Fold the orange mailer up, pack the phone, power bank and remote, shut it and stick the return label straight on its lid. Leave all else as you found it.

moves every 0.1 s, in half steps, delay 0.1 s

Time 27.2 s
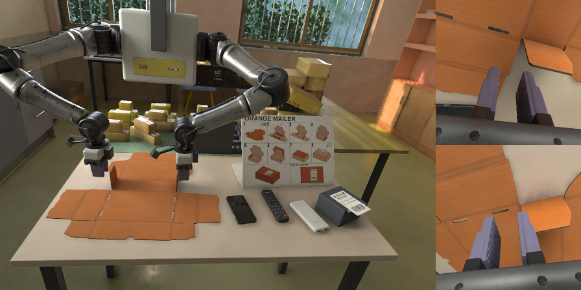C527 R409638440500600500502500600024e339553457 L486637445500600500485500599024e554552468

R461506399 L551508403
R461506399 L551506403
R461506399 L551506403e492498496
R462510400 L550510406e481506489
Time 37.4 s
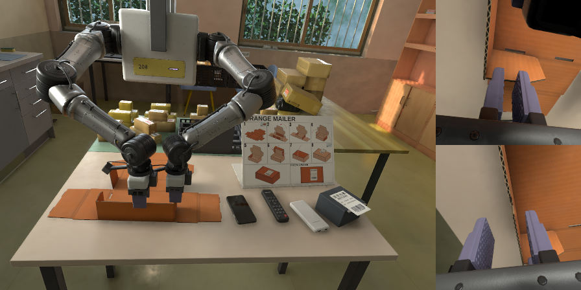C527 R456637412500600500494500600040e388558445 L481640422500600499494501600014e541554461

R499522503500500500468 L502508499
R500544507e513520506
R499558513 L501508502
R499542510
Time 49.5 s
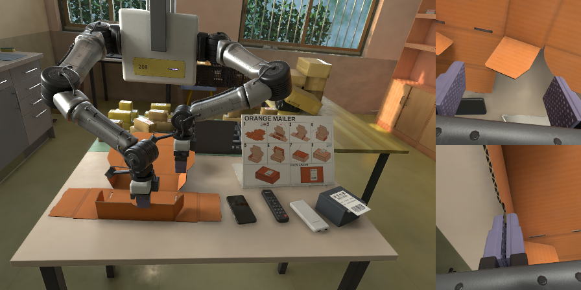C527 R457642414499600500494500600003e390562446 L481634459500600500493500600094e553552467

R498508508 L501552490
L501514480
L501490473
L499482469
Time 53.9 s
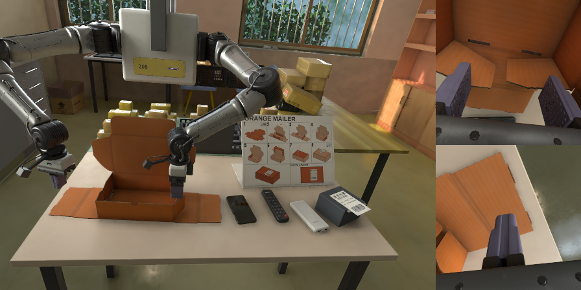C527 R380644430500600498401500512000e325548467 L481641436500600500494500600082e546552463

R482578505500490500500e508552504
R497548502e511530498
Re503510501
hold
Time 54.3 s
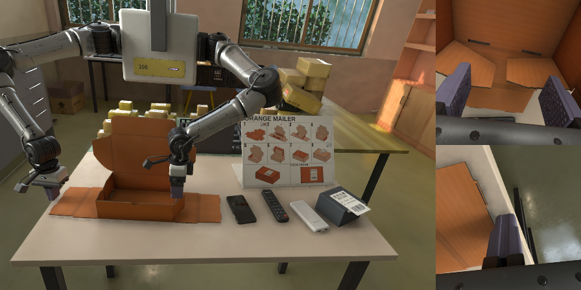C527 R376656431500600498400500505000e326556468 L481641436500600500494500600082e546552463

R498500501
R501504502
R505514504 L499512503
R511520505 L499514503
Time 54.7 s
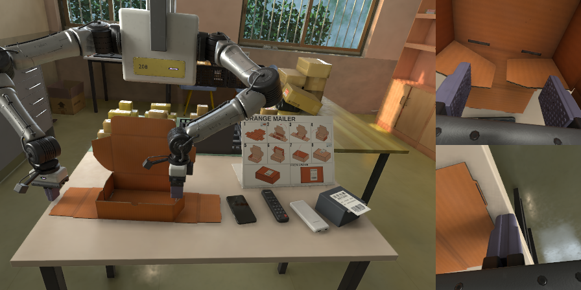C527 R376657431500600498400500505000e326557468 L480641436500600500494500600082e546552463

R515514504
R516502502506500501500
R516498502519500499500
R512492499526496499500
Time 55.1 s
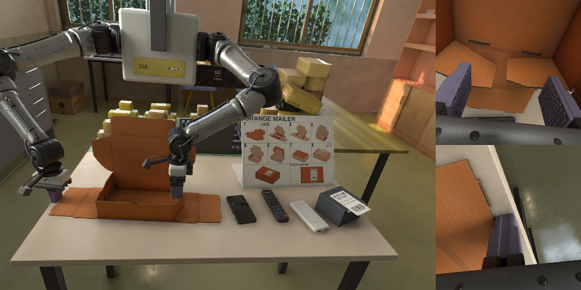C527 R377659432499600502400499505000e329558466 L480641436500600499494501600081e546552463

R512486499519482497500
R513478498510472493500
R514464500506474494500
R522454500500482493500
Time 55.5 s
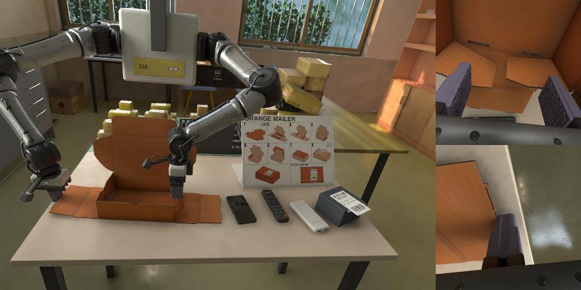C527 R378655431499599514400500491000e330556464 L480640436500600499494501600081e546552463

R536450500492490481500
R552456502486496468500e473482518
R565474504482502466500 L501516504
R571498505482506469500
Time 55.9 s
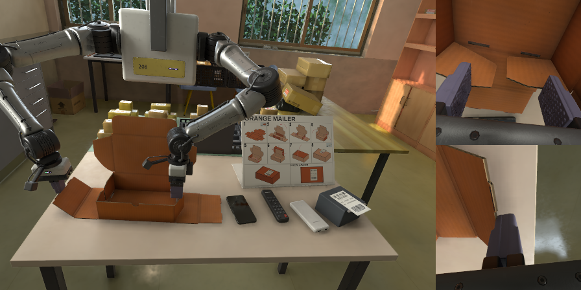C527 R385645431513599507402514485000e325552467 L480640436500600499494501600081e546552463

R552530506490510478500
R532538505498514489540
R502502499500500500505 L498500501500500500500
hold
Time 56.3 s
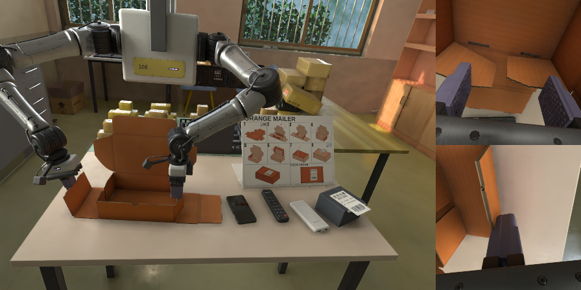C527 R393646432524597500404524487000e325554468 L480640436500600499494501600082e546552463

hold
hold
hold
R513498498501500494500 L501516502
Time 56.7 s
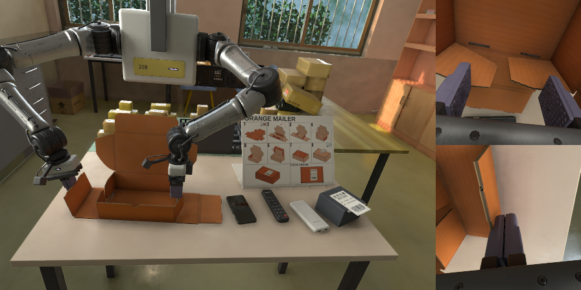C527 R393646432524597500404523487000e325554468 L480640436500600499494501600082e546552463

R525498498501502490500 L502524503
R521520498501506494500 L501526504
R510540501503508501540
R514512503503508515540
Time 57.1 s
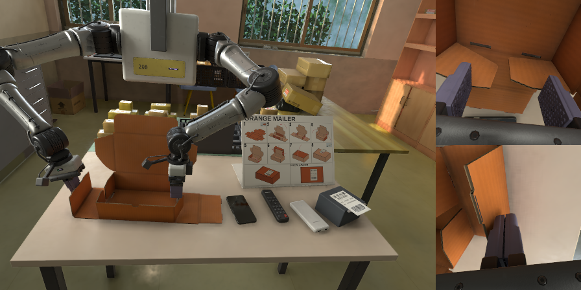C527 R396648431527596501404527490000e328557466 L480640436501600498494502600081e545552463

R527466504501506531540
R538444503500506536540
R544446504499506534540
R548458504498504523540
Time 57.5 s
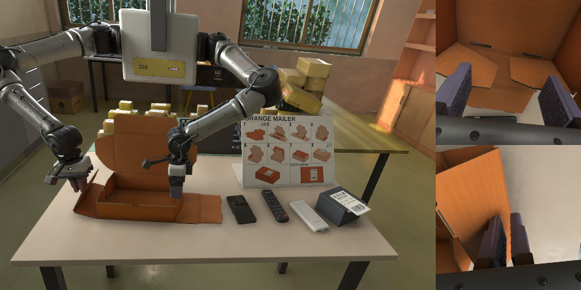C527 R402642432507600500400507495019e337552458 L480640435501600498494502600081e545552463

R548472504501502509540e545484470
R545484503501500502532
R543496503
R541508504
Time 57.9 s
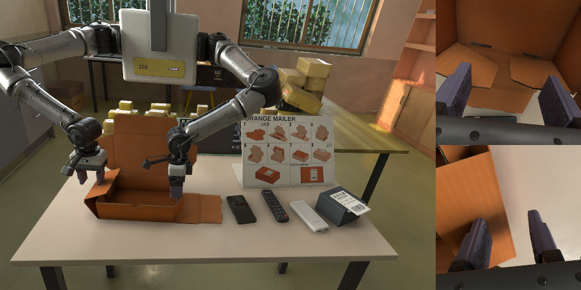C527 R413636432500600500400500496055e345550453 L480640435501600498493502600081e545552463

R541516504
R543520503
R541520504
R525514505
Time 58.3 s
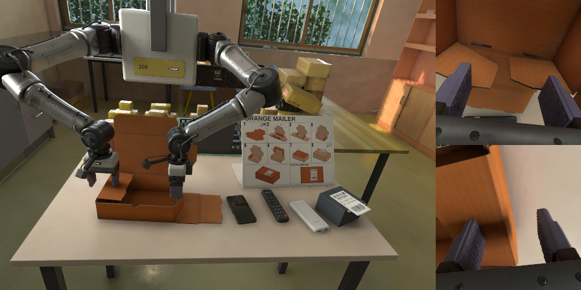C527 R422639432500600500400500496064e354554450 L480640435501600498493502600081e545552463

hold
hold
hold
R499516503500500500496 L499524506504502502487
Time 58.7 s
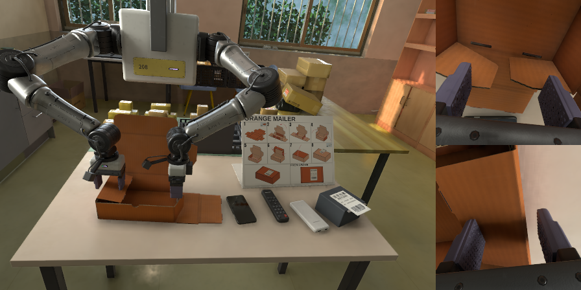C527 R424640432500600500400500496064e355555450 L480640435501600498493502600081e545552463

R499530503500500500460 L501522504
R497540502500500500460
R494542502500500500460
R488542501501500502460
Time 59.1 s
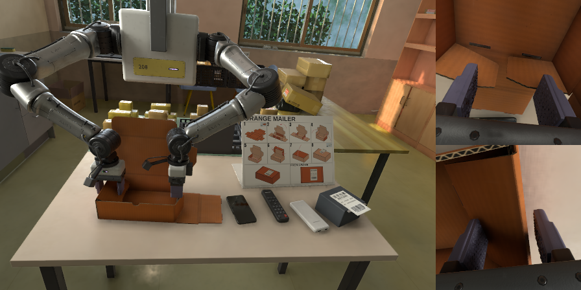C527 R424648433501600500400501497048e356559450 L480641436500600499494501600067e545553463

R483538499501500502460e502514503
R481528501498500501468 L499516503500500500500
R484516501
R487512502
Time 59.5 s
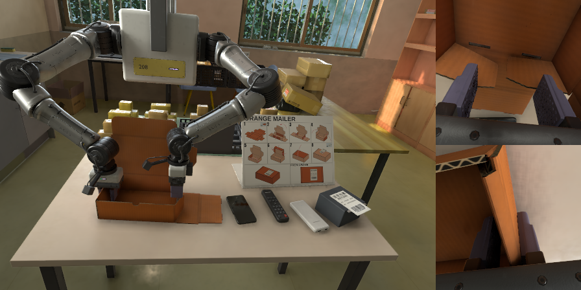C527 R421653432500600499400500497015e356562451 L480641436501600499493501600068e545553463

R494506502
hold
R498504501500500500495
R498504501500500500495
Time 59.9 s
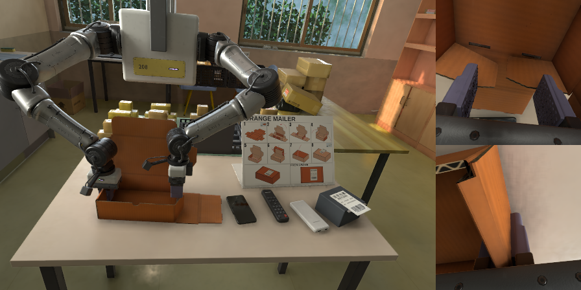C527 R420654432500600499400500497009e355562451 L480641436501600499493501600068e545553463

R498506501
R499514503500500500504
R499524503
R499536503
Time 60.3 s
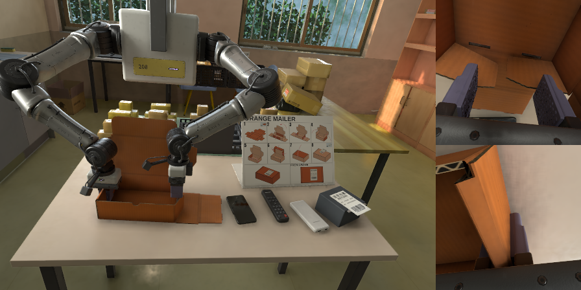C527 R420654432500600499400500497009e355562451 L480641436501600499493501600067e545553463

R499542503
hold
hold
R499538503
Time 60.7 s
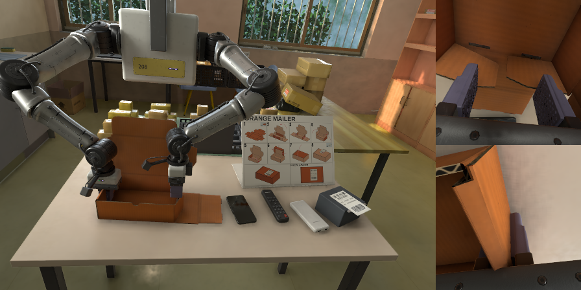C527 R420655432500600499400500497009e356562451 L480641436501600499493501600067e545553463

hold
hold
hold
hold
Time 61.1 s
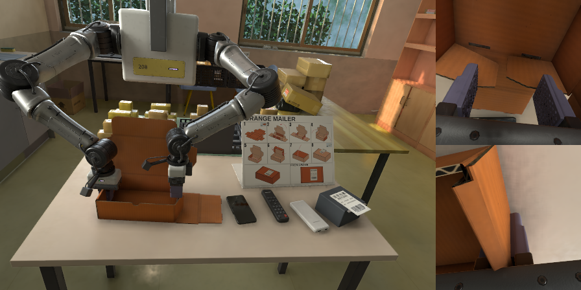C527 R420655432500600499400500497009e356562451 L480641436501600499493501600067e545553463

R501500502
hold
hold
hold
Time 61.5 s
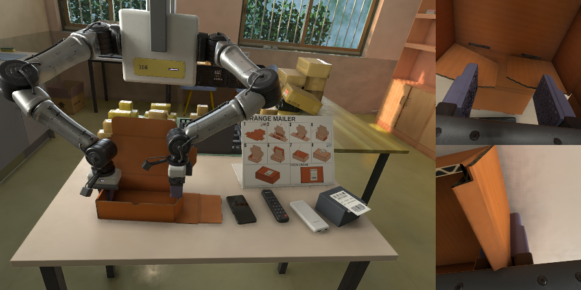C527 R420655432500600499400500497009e355563451 L480641436501600499493501600067e545553463

hold
R501500502500500500509
hold
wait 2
R501502502
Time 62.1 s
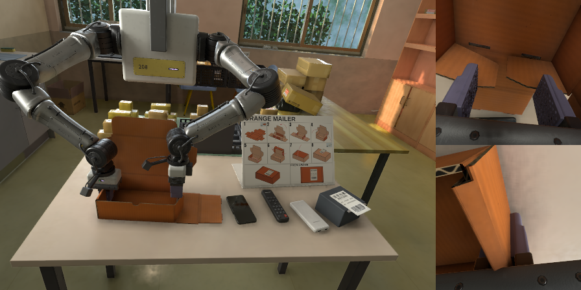C527 R420654432500600500400500497010e355562451 L480641436501600499493501600067e545553463

hold
hold
R501530502
R499554503
R498562504
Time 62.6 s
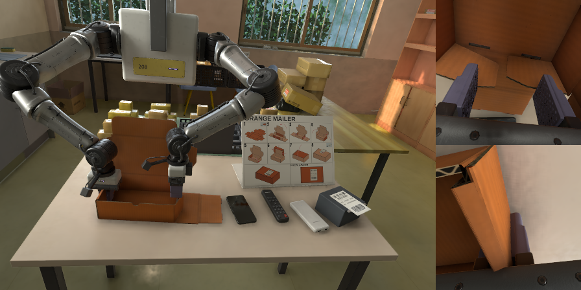C527 R420655432500600500400500497010e356563452 L480641436501600499493501600067e545553463

R504500502 L504500502500500500500
R504500502
hold
hold
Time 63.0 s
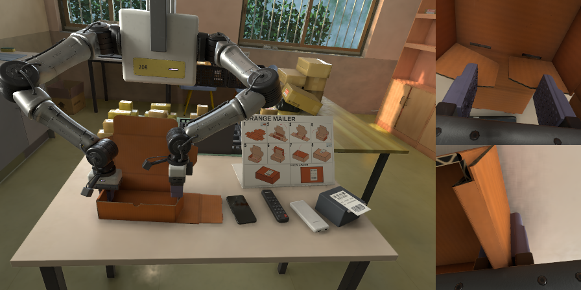C527 R421655432500600500400500497010e356563451 L480640435501600499493501600068e545553463

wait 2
R501506502
R499502503
hold
R499502503500500500490 L507500503500500500526
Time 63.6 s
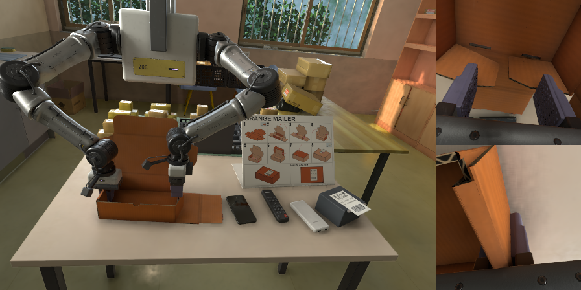C527 R421654432500600500400500497010e356563452 L480640436501600499493501600068e545553463

R499506506 L530484502500502500500
R497510507 L553478500503504501500
L555512499503506501500
L536550500
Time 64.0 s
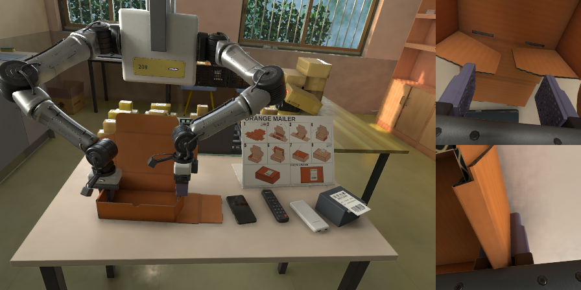C527 R421654433500600500400500497009e355563452 L488637435500600500495500600081e552551466

L495554503e479528495
R499510506 L455536501
L432518500
L425508500
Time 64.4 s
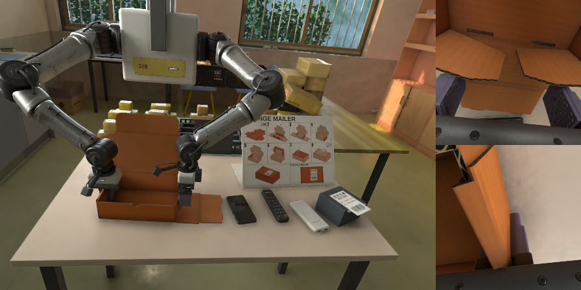C527 R421654433500600500400500497009e355563452 L485647435500600500497500600094e545557463

L421502500
L425502500
L451502502e459504486
L475500502
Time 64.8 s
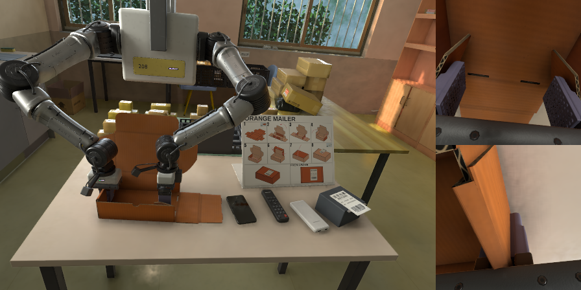C527 R421654433500600500400500497009e355563452 L468648435500600500497500600094e533559459

R501510504500500500500 L491500501
hold
hold
hold
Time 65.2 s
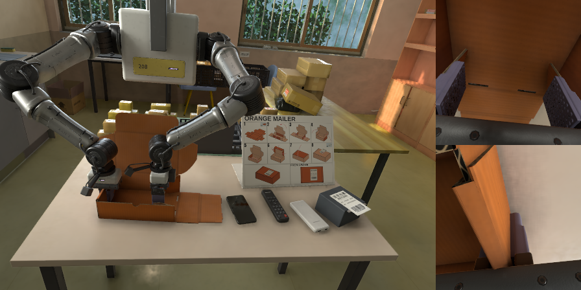C527 R421654433500600500400500497009e355563452 L466647434500600500497500600094e532559459

hold
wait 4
R499510503501502497500 L528464503500506500500
R499510503501500494500 L555430504500514500490
R501510502501500497500 L563436501500522500460
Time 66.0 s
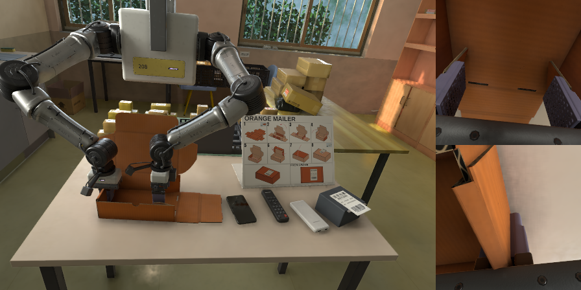C527 R420654433501600500400501497009e354563452 L470642435500600500500500600094e539554460

L554464502501528502460
L550486503500534500460e538472513
L549496501502536499460e529478512
L546502500502536499460
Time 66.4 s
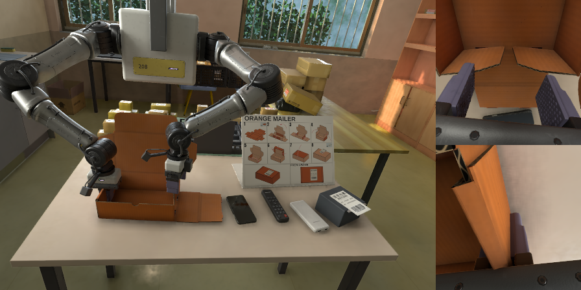C527 R420654433501600500400501497009e355563452 L482635435500600500523500597065e548547463

L547502502500536500460
L547504502500538500460
L546504500500538500460
L544504502500538500465
